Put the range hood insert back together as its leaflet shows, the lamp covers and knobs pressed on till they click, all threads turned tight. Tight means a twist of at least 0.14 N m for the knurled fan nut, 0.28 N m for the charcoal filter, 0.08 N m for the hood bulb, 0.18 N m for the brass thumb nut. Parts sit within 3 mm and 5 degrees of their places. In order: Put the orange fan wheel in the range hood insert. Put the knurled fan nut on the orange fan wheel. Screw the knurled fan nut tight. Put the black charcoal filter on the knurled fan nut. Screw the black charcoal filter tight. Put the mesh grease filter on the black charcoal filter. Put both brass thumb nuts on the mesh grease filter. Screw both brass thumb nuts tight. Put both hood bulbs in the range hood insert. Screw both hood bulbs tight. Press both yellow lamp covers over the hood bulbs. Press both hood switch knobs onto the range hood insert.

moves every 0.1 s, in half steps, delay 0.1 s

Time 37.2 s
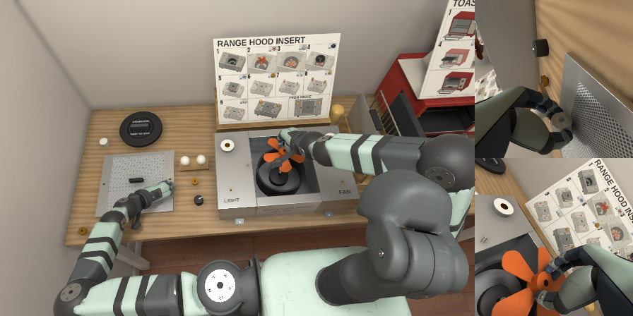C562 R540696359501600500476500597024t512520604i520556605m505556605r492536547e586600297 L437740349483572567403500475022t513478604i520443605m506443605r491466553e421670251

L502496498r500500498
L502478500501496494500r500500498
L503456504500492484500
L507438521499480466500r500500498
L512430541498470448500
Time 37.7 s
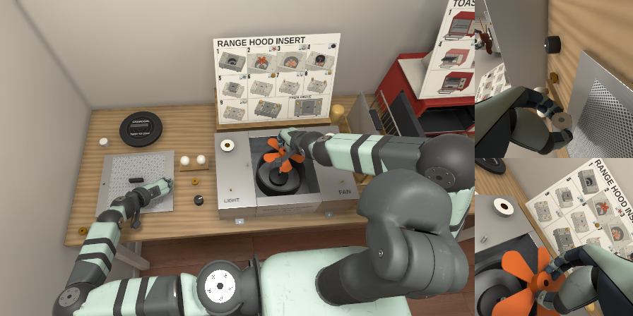C562 R540695359501600500476500597024t512520604i520556605m505556605r492536547e586600297 L437732351487574566406512468022t513478604i520443605m506443605r491466550e421669250

L516442560496462436500m499508497r500499498
Rt503515496i499491498 L518458574493458428500
L521474580489456427500
L520484578485454428500r500499499
L520492576481452430500
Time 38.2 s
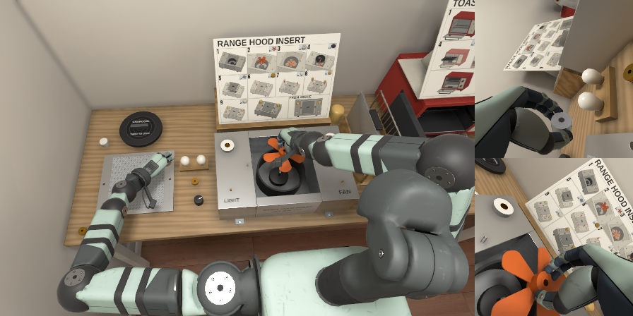C562 R540696359501600500476500597024t513520604i521556606m505556605r492536547e586600297 L442723370513580558447555436022t513478604i520443605m505443605r491464548e421669262

L520496574479454430500
L522502574475454431500
L520506576469454434500
L521516580465454435500
L520524578464454437500e529514581
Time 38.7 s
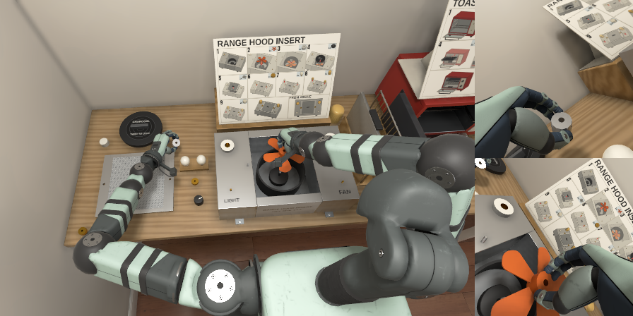C562 R540695359501600500476500597024t513520604i521556606m505556605r492536547e586600297 L448724390541577548514547413022t513478604i520443605m505443605r491464547e424671281

L519538568465460443500e532524574
L516552552466464451500
L509552533472474464500
L504540515480482475500
L502526502490490485500
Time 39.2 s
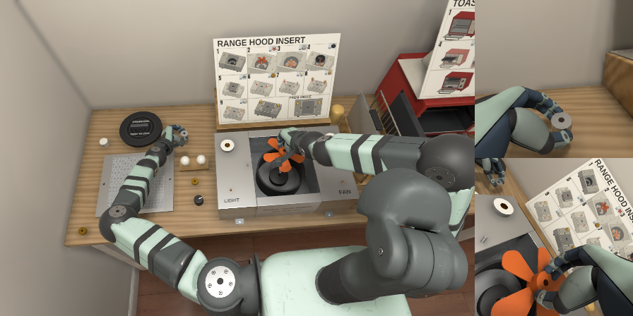C562 R540696359501600500476500597024t513520604i521556606m505556605r492536547e586600297 L452736402558570541550509414022t513478604i520443605m505443605r491464547e432676296

hold
hold
L502496498500500502500
L502498498
L502508498500500500500
L501522496500500498500
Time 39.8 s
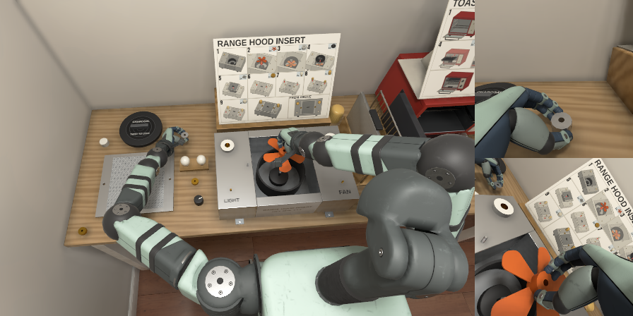C562 R540696359501600500476500597024t513520604i521556606m505556605r492536547e586600297 L452738402559569541552507415022t513478604i520443605m505443605r491464547e432677297

L501530494499500496500
L501528494499500496500
L499516496
L501512496
L501512496498500500500
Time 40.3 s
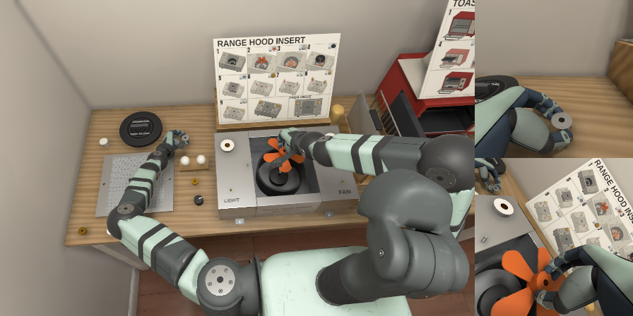C562 R540695359501600500476500597024t513520604i521556606m505556605r492536547e586600297 L452742402561567542552506415022t513478604i520443605m506444604r491464547e434680298

hold
Lt501488497i500505499m499505499
Lt500495499i500502500m500502500
Lt500500499i500499500m500499500
Lt500501500
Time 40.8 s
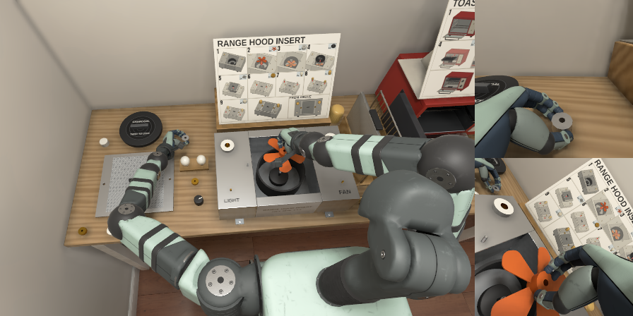C562 R540695359501600500476500597024t513520604i521556606m505556605r492536547e586601297 L452742402561567542552506415023t513479605i520443605m506444604r491464547e434680298

Li500498500m499498501
Lm499498501
Lt500501500i500497500m499496501
Lt500506499i500494500m499491501r500501502
Lt500509500i500492500m499486502r500501504
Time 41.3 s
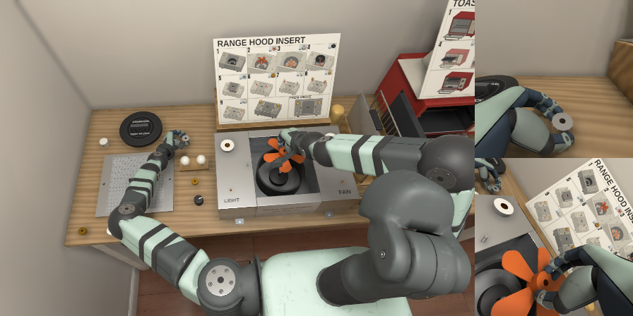C562 R540695359501600500476500597024t513520604i521556606m505556605r492536547e586601297 L452743402561567542552506415027t513482605i520440605m506443603r491464547e434680298

Lt500507500m499484502r500501504
Lt500503500m498485502r500501505
Lm498487502r500501504
Lt499501500m497490502r500501503
Lt499500500
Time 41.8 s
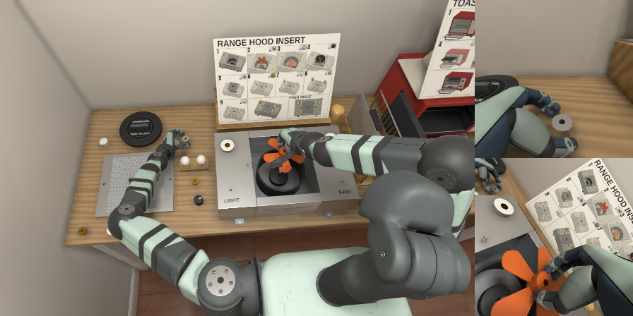C562 R540695359501600500476500597024t513520604i521556606m505556605r492536547e586601297 L452743402561567542552506415044t513489604i520433605m506431604r491466554e434680298

Lm497494502r500500501
Lm497495502
Lm499499501
Lt500497500i500501500m500500501
Lt501500500i500500501m500503501
hold
Lt500501500i500499500m498502501
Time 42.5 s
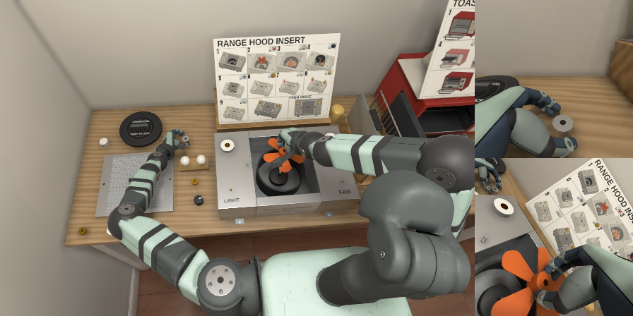C562 R540695359501600500476500597024t513520604i521556606m505556605r492536547e586601297 L451743402561567542552507415043t513488604i520433606m507432605r491466555e434680298

Lm498502501
Rt503515496i498490497m500495499
L505506495m498502501
L505488495m497502501
L505466495496502501500t500499500i500501500m498502500
L504456499494506515500m500501499
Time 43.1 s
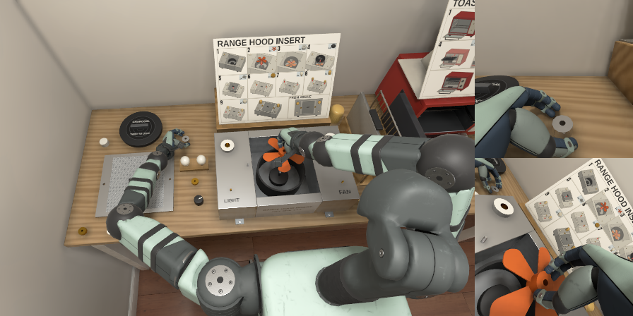C562 R540696359501600500476500597024t514520604i520556606m505556605r492536547e586601297 L452740402561568541552505414043t513488604i520433605m504434606r491466555e433678297

L504464499491512532500t500493500i500503500m501503499r500500499
L506472501490518540500t500499500i500501500m501501500r501500500
L506478501488520542500t500498500i500501500
L506480501484522543500t499501500i500501500m500501500r500500501
Rt501515496 L506480501484522543500m500501500
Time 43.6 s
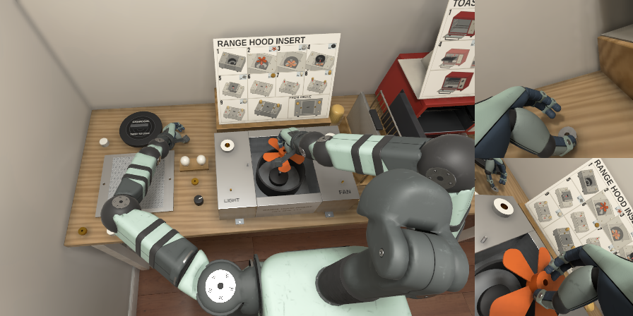C562 R540695359501600500476500597024t514520604i520556606m505556605r492536547e586600297 L452734402539588526535512407038t513485604i520435605m505435605r492466555e434668301

L506480501484522541500i500501500e526468534
L506480501482522539500e530472536
L507480503482522537500
L506482501481520533500
L506484501484516527500
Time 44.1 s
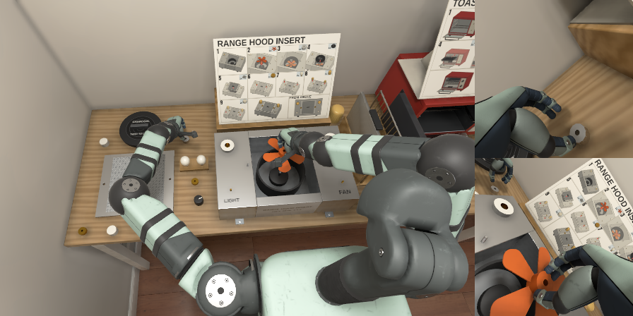C562 R540696359501600500476500597024t514520604i520556606m505556605r492536547e586600297 L452730402509599506512505401037t512486604i520436605m505436605r492466556e442659309

L506488499487512520500
L504492499
hold
hold
hold
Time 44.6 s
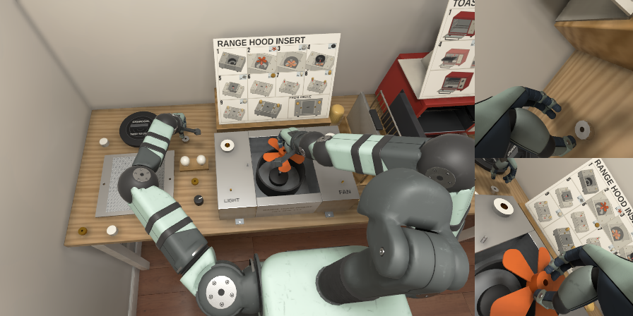C562 R540695359501600500476500597024t514520604i520556606m505556605r492536547e586600297 L452729402500600500507500400037t512486604i520436605m505436605r492466556e445656312

L505518495
Rt500515496 L507538495
L507548495
L505544495500500502500t500499500i500502500m500502500
L503538495t500495500i500505500m500505500
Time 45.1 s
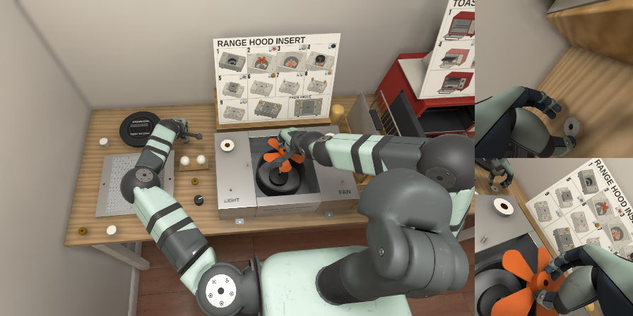C562 R540696359501600500476500597024t513520604i520556606m506556606r492536547e586600297 L453738402500600500507500400037t512486604i520436605m505436605r492466556e446661313

L504530497i500505500m500505500
L502516498t500495500i500505500m500505500
Lt500496500i500505500m500505500
Lt500496500i500505500m500505500
Lt500496500i500505500m500505500
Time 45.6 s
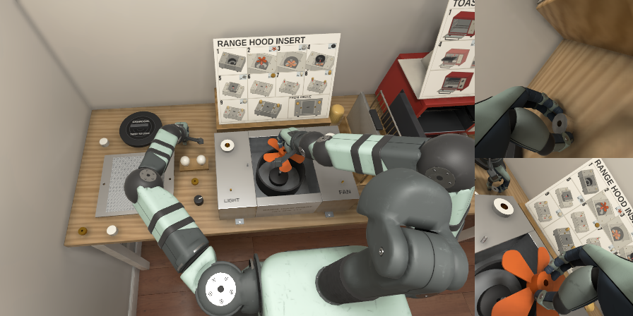C562 R540696359501600500476500597024t512520604i520556606m506556606r492536547e586600297 L453742402500600500507500400024t512480605i520443605m505444605r492466556e446663314

Lt500498499i500501499m500501499
Lt501491498i499503499m500503498r500500498
Lt501486496i499505498m500505497
Lt501485496i499507498m500506498r500500497
Li499508498m500507498
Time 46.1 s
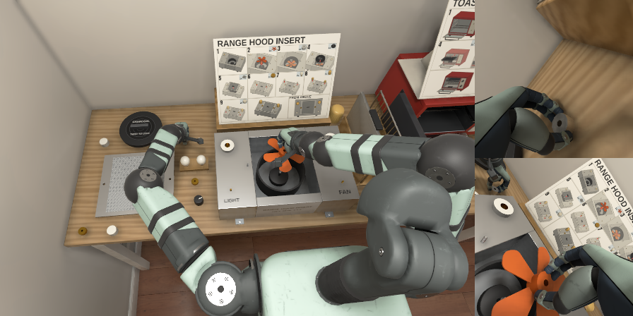C562 R540696359501600500476500597024t512520604i520556606m506556606r492536547e586600297 L453742402500600500507500400021t513478604i520444605m505445605r492466554e446663314

Lr500500498
R504502497t503515496m499494497 L504494497r500500498
R506516497 L503476495500502500500r500500498
R510534498 L504452489500506500500
R512556498 L510426474500510500500r500500498
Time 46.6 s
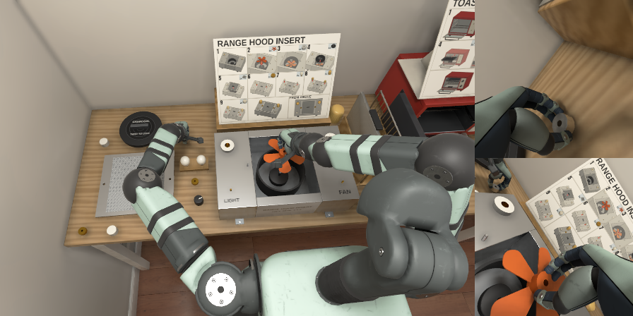C562 R541699359501600500476500597024t514520604i520556606m505556605r492536547e585602299 L453737401500600500505500400021t512478604i520444605m506445605r492466551e445660313

R510574498 L519410454498516500500e465454455
R508578497 L523398442500522500500
R506570497t501515496m500496499e482542553 L526396433500526500500t502486496r500499498
R504554497e498540551 L529396429498528498500
R504538499e500530538 L531398426498528498500
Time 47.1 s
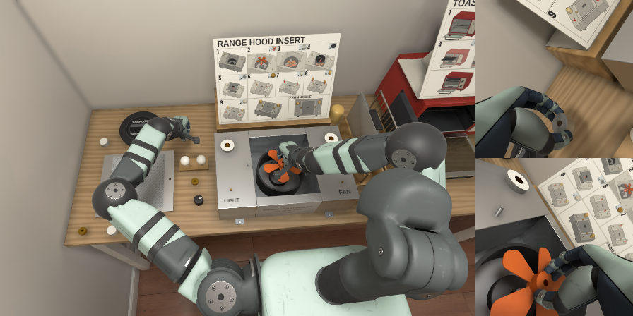C562 R542717359501600500475500597024t513520604i520556606m505556605r492536547e581610311 L458712386500600501485500401021t513478604i520444605m506445605r492465548e435648298

R504518499 L531398426500530500500
R504506497 L531400424500530500500r500499499
L530400422498528500500
L532404422498528500500
L531412426498524498500
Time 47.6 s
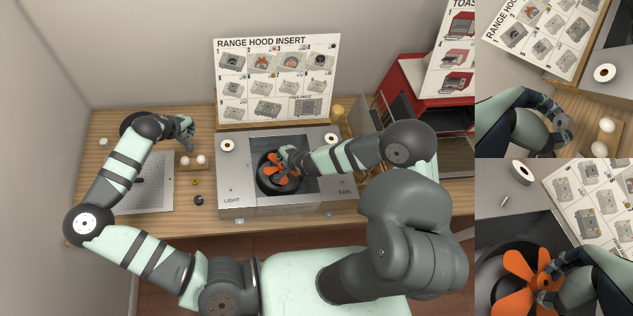C562 R542720359501600500475500597024t513520604i520556606m505556605r492536547e580612313 L465687366499600501460501408021t513478604i520444605m506445605r492464547e430640282

L528428433498520498500
L524456444498514500500
L518482459498510500500
L511494478
L505498491
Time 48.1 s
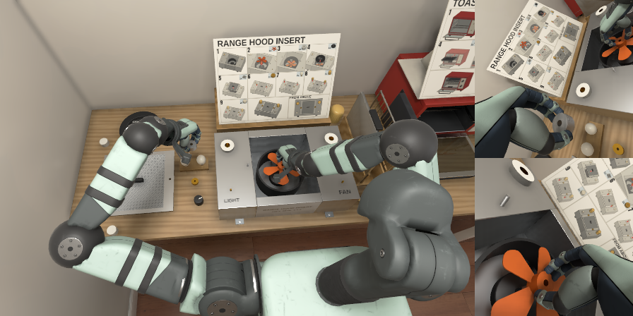C562 R542720359501600500475500597024t513520604i520556606m505556605r492536547e580612313 L470677354500600500450500413021t513478604i520444605m506445605r492464547e428639276

hold
R502498498 L504498497
hold
hold
hold
L504498497
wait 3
R502514498
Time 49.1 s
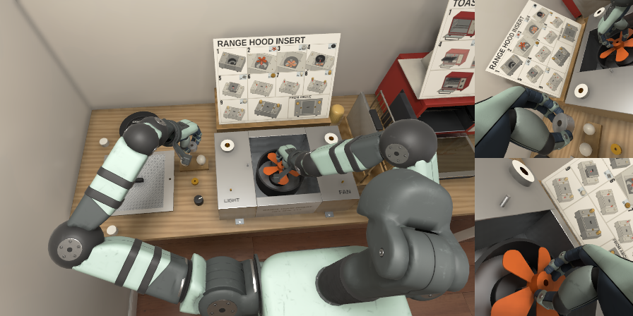C562 R542720359501600500475500597024t513520604i520556606m505556605r492536547e580612313 L470677354500600500450500414021t513478604i520444605m506445605r492464547e428639275

R501528496
R503530495t500515496m501495498 L502498498
R504522499502500500500
hold
R502502498
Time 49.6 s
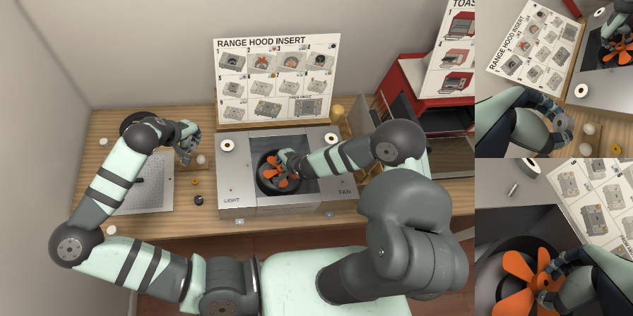C562 R542726359501600501475500597024t512520604i520556606m506556605r492536547e577616316 L470677354500600500450500413021t513478604i520444605m506445605r492464547e428639275

hold
hold
R502512498t503515496e507516519
R502526500e511530533
R504532499e503532530
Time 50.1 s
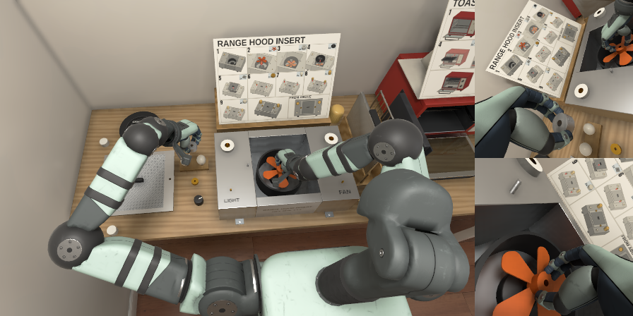C562 R542728358501600501475500597024t512520604i520556606m506556605r492536547e579619319 L470677353500600500450500413021t513478604i520444605m506445605r492464547e428639275

R504530499e493526519 Lt500486497
R502522498e492520513
R502514498
hold
R504502497
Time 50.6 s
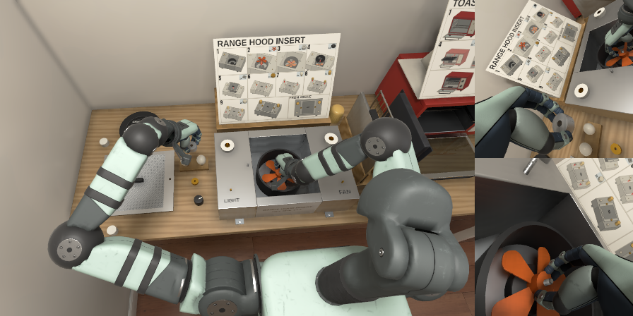C562 R542734359501600501475499597024t513520604i520556605m506556605r492536547e577623322 L470677353500600500450500413021t512478604i520444605m506445605r492464547e428639275

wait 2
Rt501511498i499492498m499496499
Rt500504500i500497500m500499500
R502500498t500499500i500501500m500501500
hold
Rt500499500i500501500m500501500 Lt502486496
Ri500501500m500501500
Rt500497500i500503500m500503500
Rt500494500i499508500m500507500r500499502
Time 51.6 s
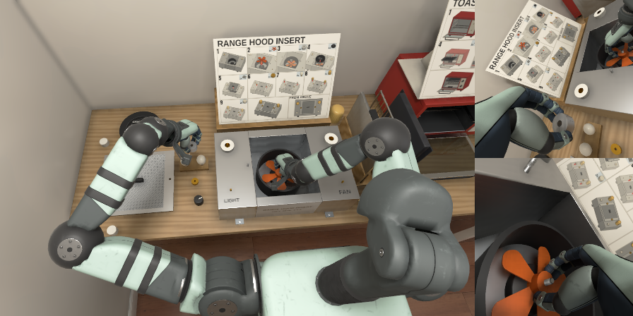C562 R542734359501600501475499597028t513517605i520558606m505558605r492536547e577623322 L470677354500600500450500414021t512478604i520444605m506445605r492464547e428639275

Rt500491500i499511500m500510500r500499504
Rt500493500m500509500r500499504
Rt500497500r500499505
Rr500499504
Rr500499504
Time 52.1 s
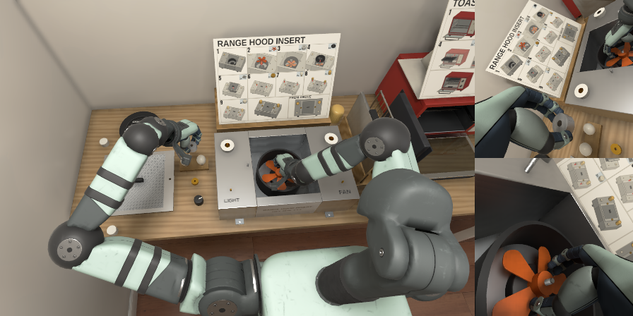C562 R542734359501600501475499597048t512509605i520569606m505569605r492534552e577623322 L470677354500600500450500413021t512478604i520444605m506445605r492464547e428639275

hold
hold
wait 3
R504476499 L524508498500504500500
R510450498 L551520500500508500500
R531424505500496500500 L577534502502514500500
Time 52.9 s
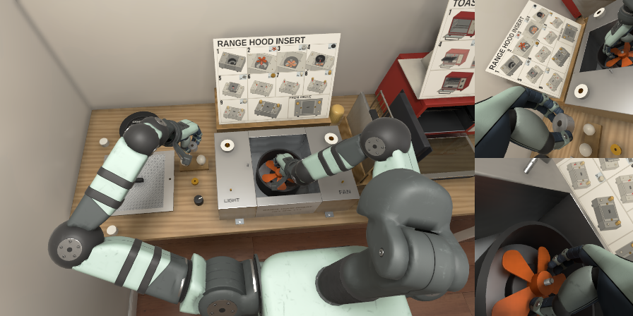C562 R542731359501600501475499597048t512509605i520569606m505570605r492534555e580620320 L473679354500600500448500414021t512478604i520444605m506445605r492464547e429638277

R552412512500492500500 L598544505502518500500e515498546
R569406526498492500500 L610550505500522500500e523496559
R577410537498490500500 L614552506500526500500
R578414545500488500500 L612554507500528500500
R580416544500488500500 L610554505500530498500
